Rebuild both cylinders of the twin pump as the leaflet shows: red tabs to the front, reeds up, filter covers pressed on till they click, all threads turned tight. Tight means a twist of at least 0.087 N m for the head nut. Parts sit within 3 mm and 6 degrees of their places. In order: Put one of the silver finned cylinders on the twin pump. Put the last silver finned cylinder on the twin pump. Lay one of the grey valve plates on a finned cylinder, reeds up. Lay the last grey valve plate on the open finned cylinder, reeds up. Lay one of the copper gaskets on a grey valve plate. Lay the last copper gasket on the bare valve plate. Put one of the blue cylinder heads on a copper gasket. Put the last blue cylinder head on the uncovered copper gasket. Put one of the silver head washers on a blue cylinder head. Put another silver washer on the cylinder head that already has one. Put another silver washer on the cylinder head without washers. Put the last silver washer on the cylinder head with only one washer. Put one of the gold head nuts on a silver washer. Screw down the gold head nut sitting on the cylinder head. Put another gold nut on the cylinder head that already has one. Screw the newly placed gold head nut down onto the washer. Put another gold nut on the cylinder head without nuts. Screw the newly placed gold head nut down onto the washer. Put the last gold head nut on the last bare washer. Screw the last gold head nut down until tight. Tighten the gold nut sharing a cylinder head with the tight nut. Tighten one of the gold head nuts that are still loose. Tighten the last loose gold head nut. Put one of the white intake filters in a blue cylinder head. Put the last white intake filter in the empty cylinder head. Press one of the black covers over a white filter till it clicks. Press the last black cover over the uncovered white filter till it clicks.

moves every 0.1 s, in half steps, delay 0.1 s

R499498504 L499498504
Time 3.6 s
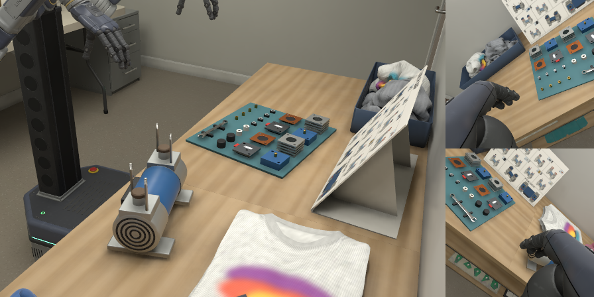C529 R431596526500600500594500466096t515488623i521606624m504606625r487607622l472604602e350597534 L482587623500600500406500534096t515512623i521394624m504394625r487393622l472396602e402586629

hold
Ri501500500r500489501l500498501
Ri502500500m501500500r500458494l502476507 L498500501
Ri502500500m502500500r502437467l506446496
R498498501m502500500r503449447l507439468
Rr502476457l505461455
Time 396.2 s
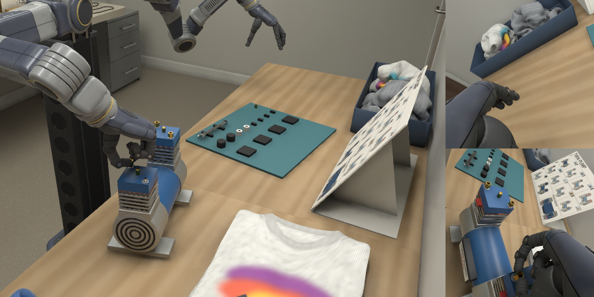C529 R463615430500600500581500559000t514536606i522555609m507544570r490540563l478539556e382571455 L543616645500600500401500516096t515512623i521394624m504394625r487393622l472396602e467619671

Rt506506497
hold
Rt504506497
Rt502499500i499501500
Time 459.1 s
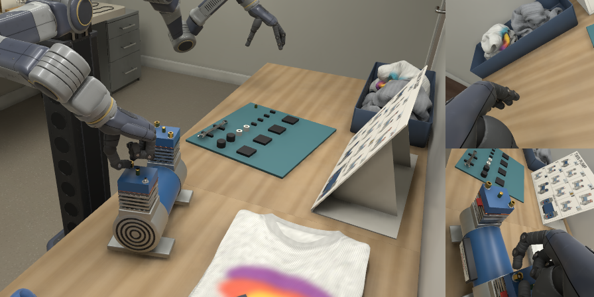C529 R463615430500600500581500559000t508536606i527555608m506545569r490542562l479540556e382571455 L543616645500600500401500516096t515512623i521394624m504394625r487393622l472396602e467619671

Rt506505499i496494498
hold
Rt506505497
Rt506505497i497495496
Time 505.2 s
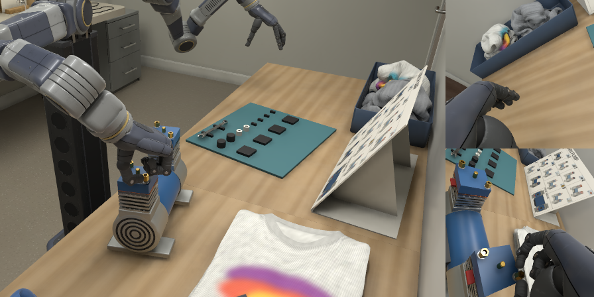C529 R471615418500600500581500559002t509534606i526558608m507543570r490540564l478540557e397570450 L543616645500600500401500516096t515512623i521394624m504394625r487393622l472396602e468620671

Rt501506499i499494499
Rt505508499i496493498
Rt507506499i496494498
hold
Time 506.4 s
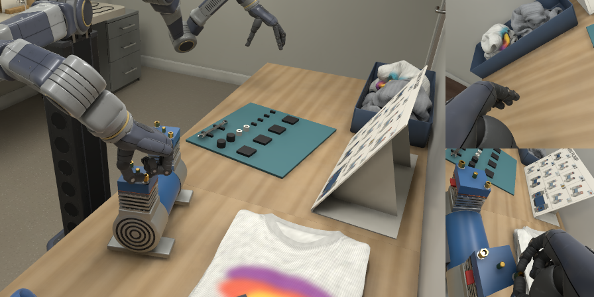C529 R472615418500600501581500559000t517536606i519556608m507543570r490540564l478540557e397570450 L543616645500600500401500516096t515512623i521394624m504394625r487393622l472396602e468620671

Rt502499499i500503499
Rt501497499i499505499
Rt500498500i501504500
Rt495499500i504502500
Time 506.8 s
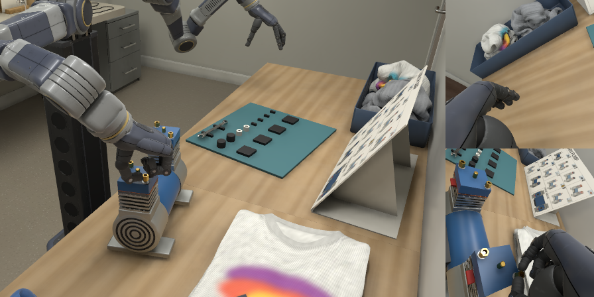C529 R471616418500600501581500559004t518533606i518561607m507543570r490540564l478540557e396570450 L543616645500600500401500516096t515512623i521394624m504394625r487393622l472396602e468620671

Rt492501500i508498500
Rt490502500i508496500
Rt493503500i505495500
Rt498504500i500495499
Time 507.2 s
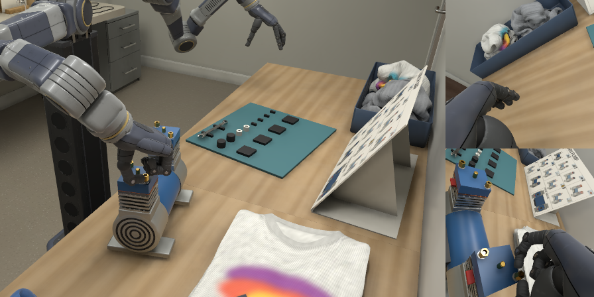C529 R471615418500600500581500559001t508535606i527558608m507543570r490540564l478540557e397570450 L543616645500600500401500516096t515512623i521394624m504394625r487393622l472396602e468620671

Rt504507499i497493498
Rt506507498i495493497
Rt506505499i497495499
Ri497496498
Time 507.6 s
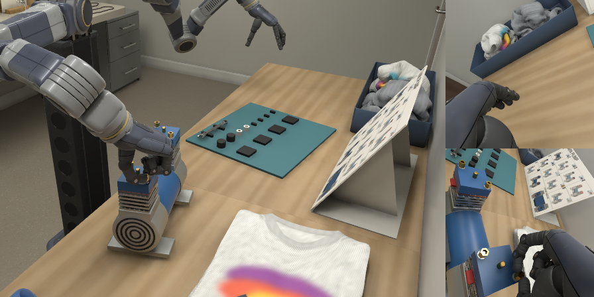C529 R471615418500600500581500559000t510538606i525554608m507543570r490540564l478540557e397570450 L543616645500600500401500516096t515512623i521394624m504394625r487393622l472396602e468620671

hold
Rt506504497i497496497
Rt506504497i496496497
Rt507504497
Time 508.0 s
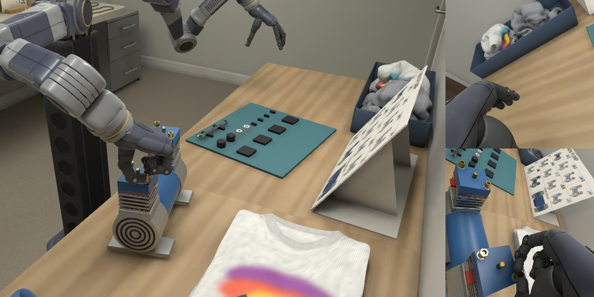C529 R472615418500600501581500559000t513536607i523555608m507543570r490540564l478540557e397570450 L543616645500600500401500516096t515512623i521394624m504394625r487393622l472396602e468620671

Rt506505497i497495497
hold
Rt504506497i499495497
Rt501499499i499502499
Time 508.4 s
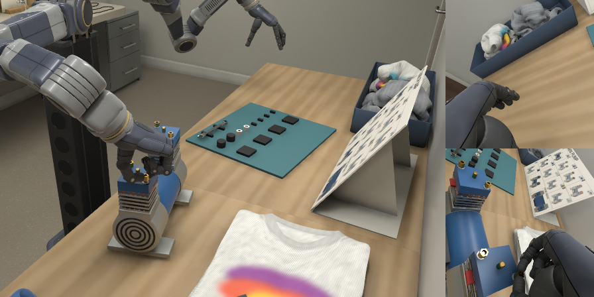C529 R472615418500600501581500559000t518535606i518556608m507543570r490540564l478540557e397570450 L543616645500600500401500516096t515512623i521394624m504394625r487393622l472396602e468620671

Rt501498499i499505499
Rt501497500i500505500
Rt498498500i503503500
Rt493500500i506500500
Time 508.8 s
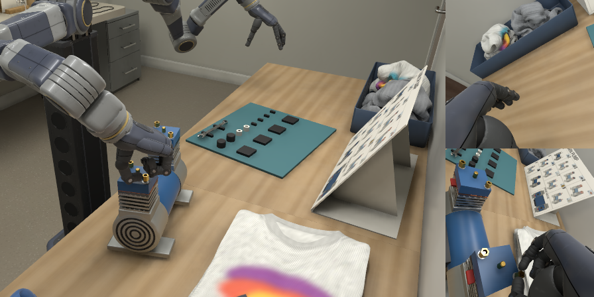C529 R471616418500600501581500559005t518533606i519561608m507543570r490540564l478540557e396570450 L543616645500600500401500516096t515512623i521394624m504394625r487393622l472396602e468620671

Rt490501500i509497500
Rt491502500i507496500
Rt497504500i503495500
Rt502506499i497493499
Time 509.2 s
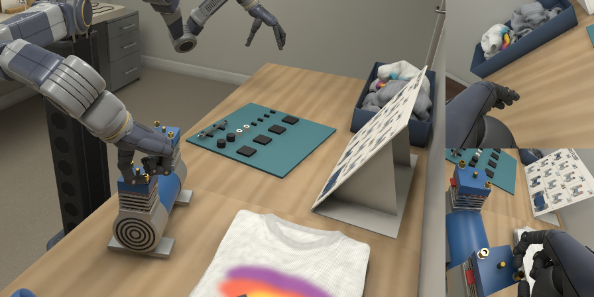C529 R471615418500600500581500559000t508535606i528557608m507543570r490540564l478540557e397570450 L543616645500600500401500516096t515512623i521394624m504394625r487393622l472396602e468620671

Rt505508499i495492498
Rt506505499
Ri497496498
hold
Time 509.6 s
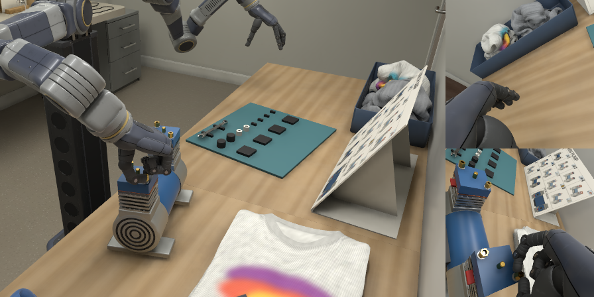C529 R471615418500600500581500559000t511537607i525554608m507543570r490540564l478540557e397570450 L543616645500600500401500516096t515512623i521394624m504394625r487393622l472396602e468620671

Rt506504498i497496497
Rt506504497i497496497
Rt506505497i496496497
Rt506505497
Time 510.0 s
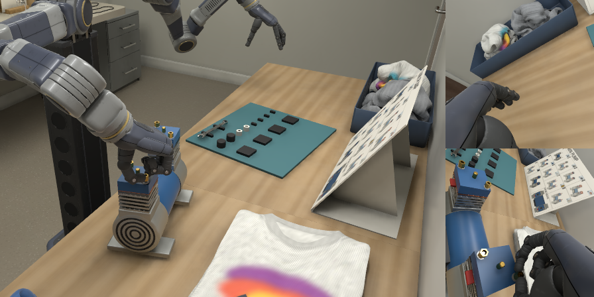C529 R472615418500600501581500559000t514536607i522556609m507543570r490540564l478540557e397570450 L543616645500600500401500516096t515512623i521394624m504394625r487393622l472396602e468620671

hold
Rt504506497
Rt501499499i499500499
Rt501498499i499503499
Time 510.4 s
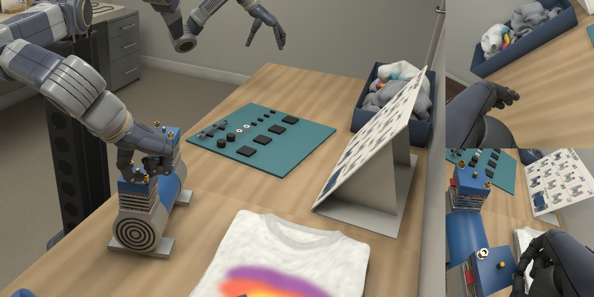C529 R472615418500600501581500559000t517535606i519556608m507543570r490540564l478540557e397570450 L543616645500600500401500516096t515512623i521394624m504394625r487393622l472396602e468620671

Rt501497499i499505499
Rt499498500i501504500
Rt495499500i505501500
Rt491501500i508498500
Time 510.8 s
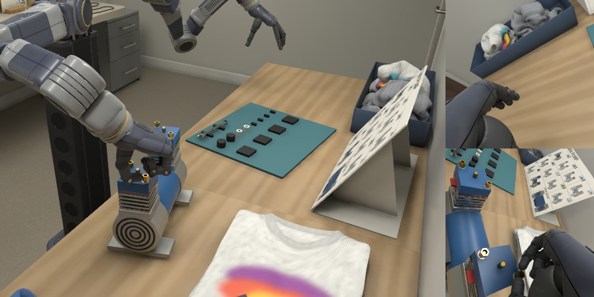C529 R471616418500600501581500559005t515533606i522561608m507543570r490540564l478540557e396570450 L543616645500600500401500516096t515512623i521394624m504394625r487393622l472396602e468620671

Rt490502500i508496500
Rt494503500i504496500
Rt500505500i499494499
Rt505507499i496493498
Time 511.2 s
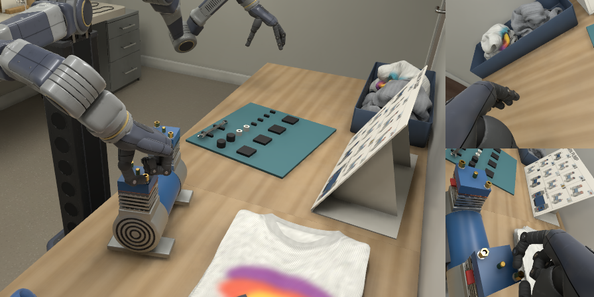C529 R471615418500600500581500559000t508537606i526555607m507543570r490540564l478540557e397570450 L543616645500600500401500516096t515512623i521394624m504394625r487393622l472396602e468620671

Rt506508498i496493497
Rt505505499i497496498
Rt505504498
Rt506504498
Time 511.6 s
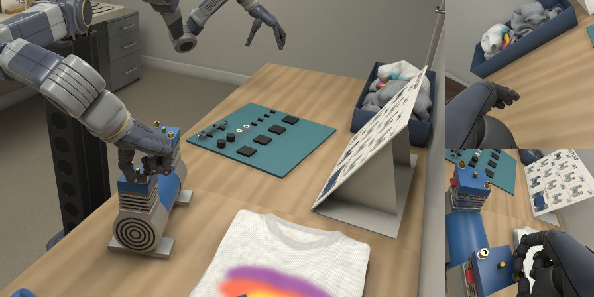C529 R471615418500600500581500559000t511537607i524555608m507543570r490540564l478540557e397570450 L543616645500600500401500516096t515512623i521394624m504394625r487393622l472396602e468620671

Rt506504497i497496497
Rt506505497i496496497
Rt506505497
Rt505505497i497495497
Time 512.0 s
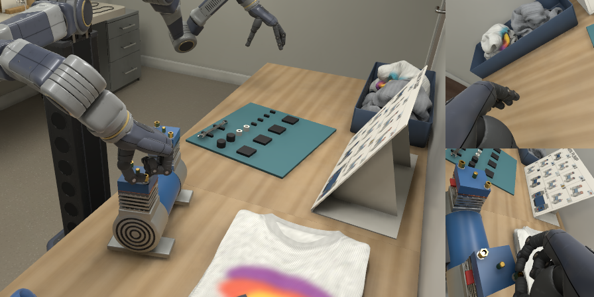C529 R471615418500600501581500559000t515536606i520556608m507543570r490540564l478540557e397570450 L543616645500600500401500516096t515512623i521394624m504394625r487393622l472396602e468620671

Rt505505497
hold
Rt502499500i500502500
Rt501497500i499505500
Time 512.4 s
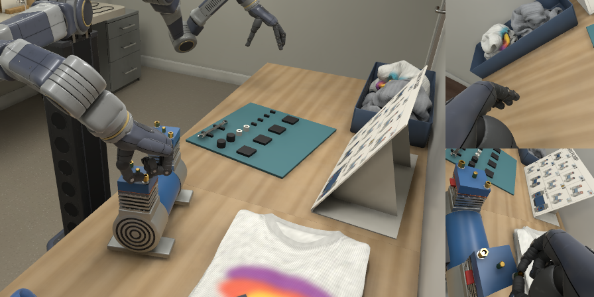C529 R472615418500600501581500559000t518535606i518557608m507543570r490540564l478540557e397570450 L543616645500600500401500516096t515512623i521394624m504394625r487393622l472396602e468620671

Rt500497500i500505500
Rt496498500i503502500
Rt492500500i507499500
Rt490502500i509497500
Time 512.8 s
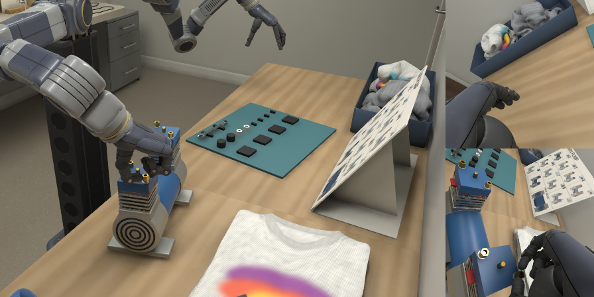C529 R471615418500600501581500559004t515533606i522561608m507543570r490540564l478540557e396570450 L543616645500600500401500516096t515512623i521394624m504394625r487393622l472396602e468620671

Rt492503500i506496500
Rt498504499i502495499
Rt503506499i497493498
Rt506508498i496492497
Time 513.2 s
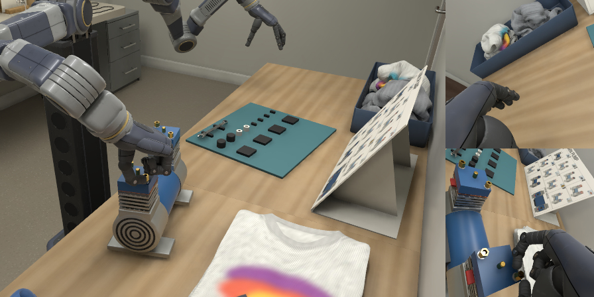C529 R471615418500600500581500559000t509537606i526555607m507543570r490540564l478540557e397570450 L543616645500600500401500516096t515512623i521394624m504394625r487393622l472396602e468620671

Rt505505499i496495498
Rt505504499
Rt506504498
Ri497496497
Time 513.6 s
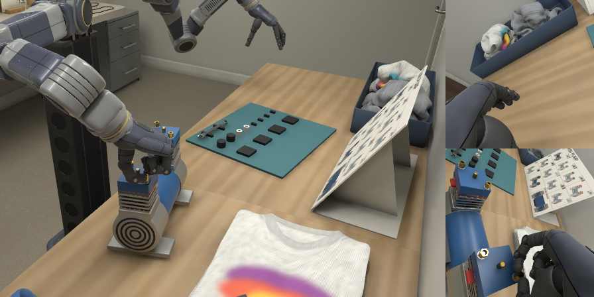C529 R471615418500600500581500559000t511537607i524554608m507543570r490540564l478540557e397570450 L543616645500600500401500516096t515512623i521394624m504394625r487393622l472396602e468620671

Rt506504497i497496497
Rt506505497i497496497
Rt506505497i497495497
hold
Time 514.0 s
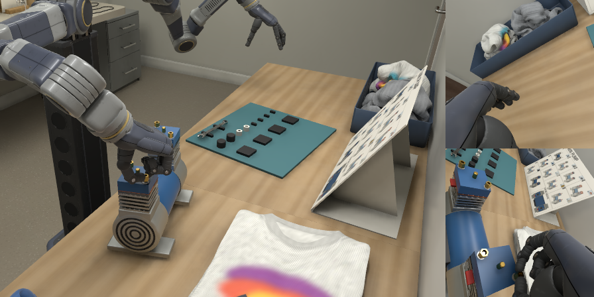C529 R472615418500600501581500559000t515536606i521556609m507543570r490540564l478540557e397570450 L543616645500600500401500516096t515512623i521394624m504394625r487393622l472396602e468620671

Rt505505497
Rt502499499i499501499
Rt501498499i499504499
Rt500497500i499505500
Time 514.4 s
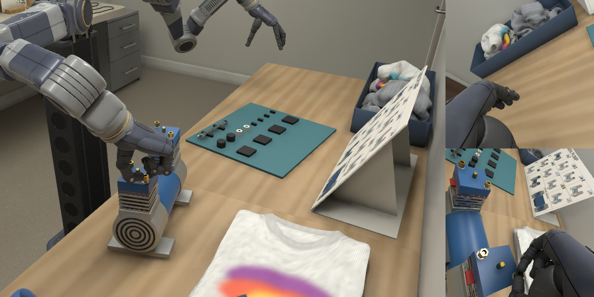C529 R471615418500600501581500559001t518534606i518558608m507543570r490540564l478540557e397570450 L543616645500600500401500516096t515512623i521394624m504394625r487393622l472396602e468620671

Rt498498500i502503500
Rt494500500i506501500
Rt491501500i509498500
Rt491502500i508496500
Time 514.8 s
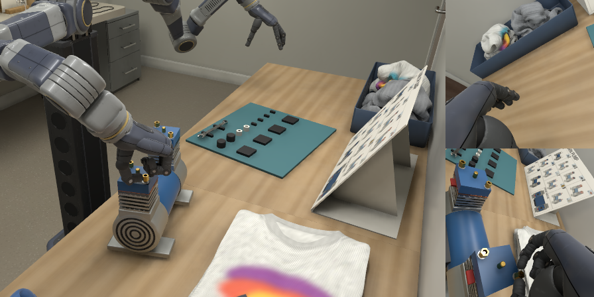C529 R471616418500600501581500559004t513533606i524560608m507543570r490540564l478540557e396570450 L543616645500600500401500516096t515512623i521394624m504394625r487393622l472396602e468620671

Rt495503500i503495499
Rt501506499i498494498
Rt505508499i495493498
Rt506506499i496494498
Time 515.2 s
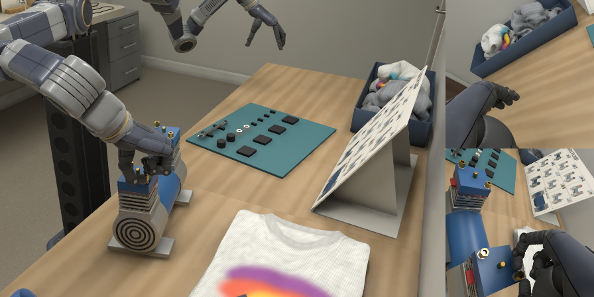C529 R471615418500600500581500559000t509538606i525554607m507543570r490540564l478540557e397570450 L543616645500600500401500516096t515512623i521394624m504394625r487393622l472396602e468620671

hold
Rt505504498
Rt506504497i497496497
Rt506504497i496496497
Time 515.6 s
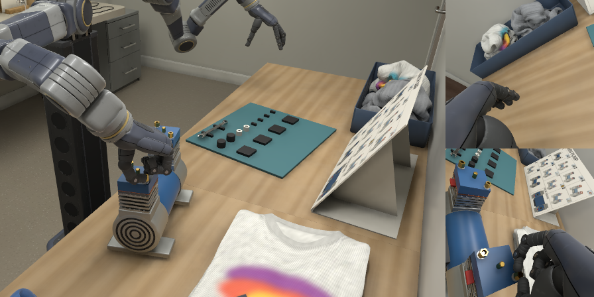C529 R472615418500600500581500559000t512537606i524555608m507543570r490540564l478540557e397570450 L543616645500600500401500516096t515512623i521394624m504394625r487393622l472396602e468620671

Rt507504497
Rt506505497i497495497
Rt505505497
Rt504506497i498495497
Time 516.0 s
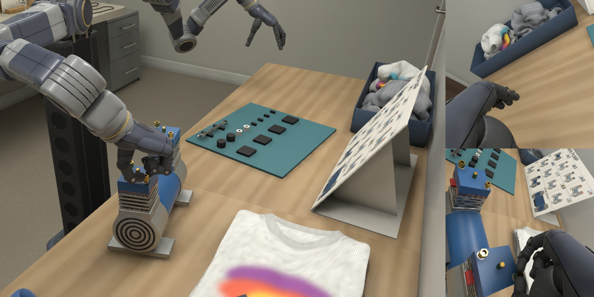C529 R472615418500600501581500559000t516536606i520556608m507543570r490540564l478540557e397570450 L543616645500600500401500516096t515512623i521394624m504394625r487393622l472396602e468620671

hold
Rt502503498i500498498
Rt502499499i500502499
Rt501497500i499505500
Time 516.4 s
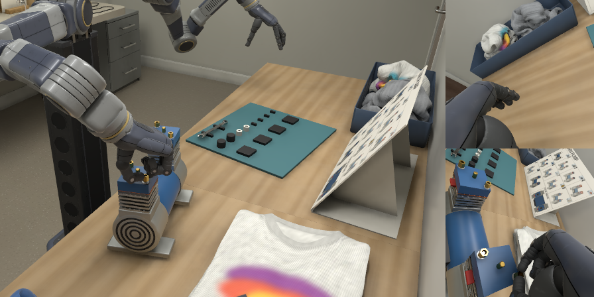C529 R471615418500600501581500559000t518535605i519557607m507543570r490540564l478540557e397570450 L543616645500600500401500516096t515512623i521394624m504394625r487393622l472396602e468620671

hold
Ri500503500
hold
Rt499500500i501500500
Rt500499500i499500500
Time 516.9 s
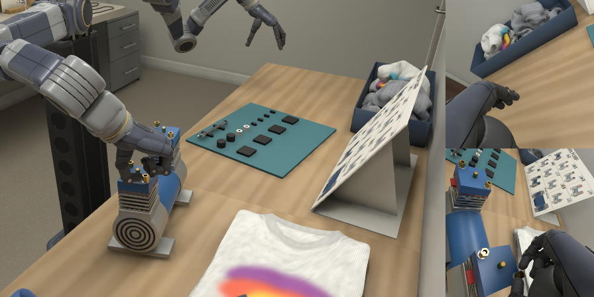C529 R471616418500600500581500559005t518533606i518561608m507543570r490540564l478540557e396570450 L543616645500600500401500516096t515512623i521394624m504394625r487393622l472396602e468620671

Ri499501500m500500503r500500501l500500501
Rt499499500m500500504r500500502l501499503
Ri500499500
Rt500504500i501495500
hold
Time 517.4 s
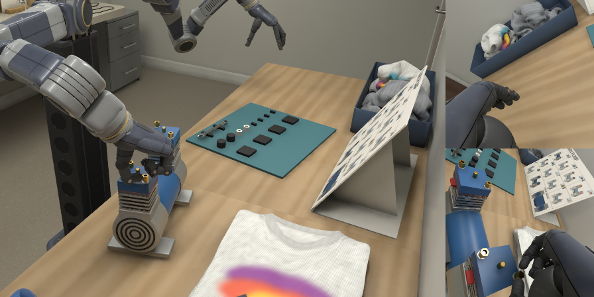C529 R471615418500600500581500559005t517533606i518561608m507543574r490540566l479539559e397570450 L543616645500600500401500516096t515512623i521394624m504394625r487393622l472396602e468620671

Ri500495500
Rt500499500i500495500
Ri500499500
Rt500501499i501498498m500500498r500500498l500500499
Rt501504498i501497497m500500497r500500497l500500497
Rt500503499m500500497
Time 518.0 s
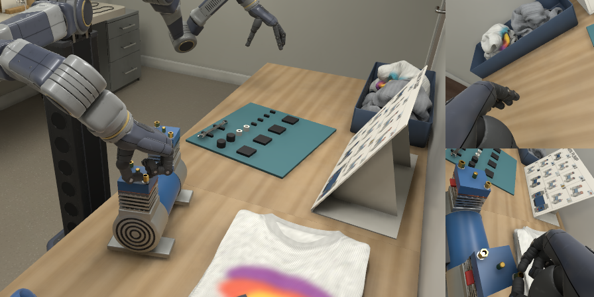C529 R472615418500600500581500559000t518535606i519557607m507543572r491540564l479539558e397570450 L543616645500600500401500516096t515512623i521394624m504394625r487393622l472396602e468620671

Rt500504499i500496499m500500497r500500497l501500497
Rm500500497r500500497l501501498
Rm500500497l501501498
Ri501495498m500500497r499500497l500500498
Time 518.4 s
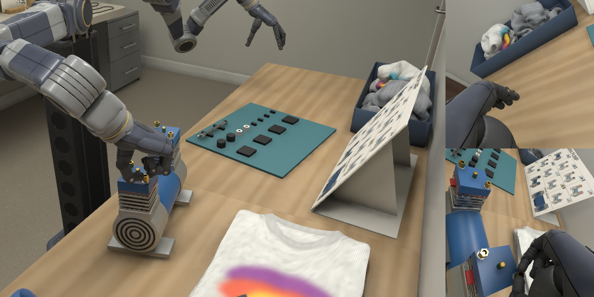C529 R471615418500600500581500559000t518535606i518556608m507544569r491540561l480540555e397570450 L543616645500600500401500516096t515512623i521394624m504394625r487393622l472396602e468620671

Rm500500497l500500498
Rm500500497r500501497l500500498
hold
Rm500501497r500501498l500501498
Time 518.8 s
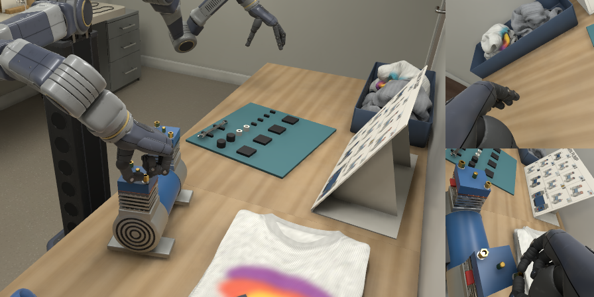C529 R472615418500600500581500559000t518535606i519556608m507544565r490541558l479540553e397570450 L543616645500600500401500516096t515512623i521394624m504394625r487393622l472396602e468620671

hold
hold
Rr499501499l500501499
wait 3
Rt501504498i501496498m500500501r500500501l500500501
Rt500500499i500503499m500500502r500499502
Rt500497500i500505500m500500503l500499502
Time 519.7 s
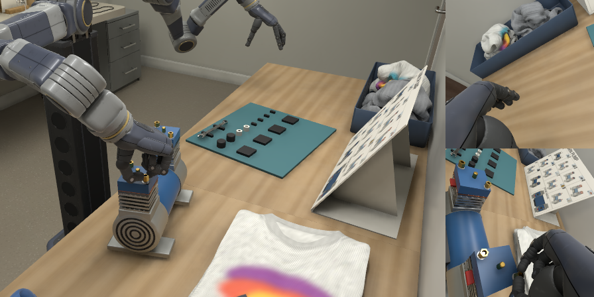C529 R471615418500600500581500559000t518535606i519557608m507545564r490542557l478542551e397570450 L543616645500600500401500516096t515512623i521394624m504394625r487393622l472396602e468620671

Rt497498500i502504500r500499502l501499502
Rt494499500i506501500m500500502r500500502
Rt491501500i508498500m500500502r500500502l501500501
Rt492502500i507496500r500500502l500500501
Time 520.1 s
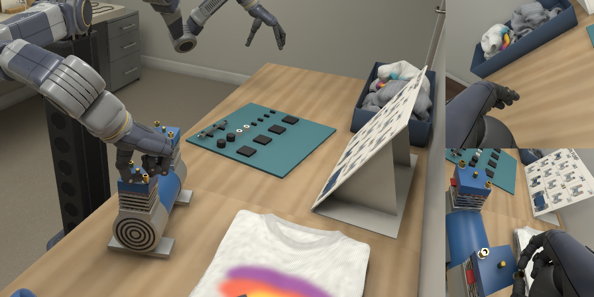C529 R471616418500600500581500559004t514534606i523560608m507545566r490541559l478541553e396570450 L543616645500600500401500516096t515512623i521394624m504394625r487393622l472396602e468620671

Rt497503500i503495500m500500502l500500501
Rt502505500i498494499
Rt505507499i495492498r500500501l501500501
Rt506506499
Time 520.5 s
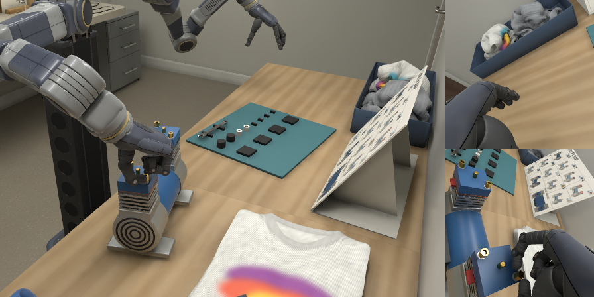C529 R471615418500600500581500559000t509537606i526554607m507544568r490541561l478541554e397570450 L543616645500600500401500516096t515512623i521394624m504394625r487393622l472396602e468620671

Rr500500501
Ri497496497m500500501
Rt506504497
Ri496496497
